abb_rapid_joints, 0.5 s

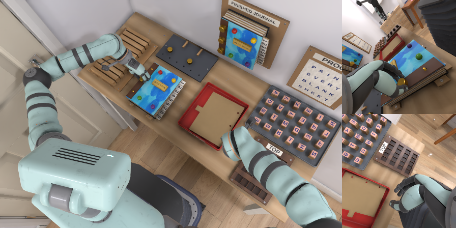R joints 133 74 -125 132 -88 59 -15, 393 -159 162, 29 64 -71, -28 -65 -71, 20, tips 13 23 104, 20 56 105, 5 56 105. L joints 55 74 -51 93 136 -75 -42, 485 281 62, 0 1 -100, -12 99 1, 16, tips 14 -26 104, 20 -54 105, 5 -55 105. Torso joints 242. Base. Camera 163 -223 1029, 24 29 -92, 54 -83 -12
T_ROB_R: MoveAbsJ [133.3,73.8,-125.5,132.1,-87.8,59.3,-14.5], vmax, fine, tool0;
T_ROB_R: g_MoveTo 20.1;
T_ROB_R: Set_thumb [13.0,23.4,104.0];
T_ROB_R: Set_index [19.6,56.2,104.9];
T_ROB_R: Set_middle [5.4,55.9,105.4];
T_ROB_L: MoveAbsJ [54.7,73.6,-51.4,92.8,136.1,-75.2,-41.6], vmax, fine, tool0;
T_ROB_L: g_MoveTo 15.9;
T_ROB_L: Set_thumb [13.8,-25.8,103.7];
T_ROB_L: Set_index [20.1,-53.9,104.8];
T_ROB_L: Set_middle [5.3,-54.6,104.7];
Set_torso [242.4];
Set_base [0.0,0.0,0.0];

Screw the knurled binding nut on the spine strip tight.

T_ROB_R: MoveAbsJ [133.5,74.0,-125.5,132.4,-87.9,59.3,-14.3], vmax, fine, tool0;
T_ROB_R: g_MoveTo 20.3;
T_ROB_R: Set_thumb [13.0,22.6,103.8];
T_ROB_R: Set_index [19.6,56.1,104.9];
T_ROB_R: Set_middle [5.4,56.4,105.2];
T_ROB_L: MoveAbsJ [62.6,63.4,-54.2,77.8,152.2,-107.8,-59.6], vmax, fine, tool0;
T_ROB_L: Set_thumb [13.8,-24.1,103.8];
T_ROB_L: Set_index [20.1,-54.8,104.9];
T_ROB_L: Set_middle [5.3,-55.5,104.6];
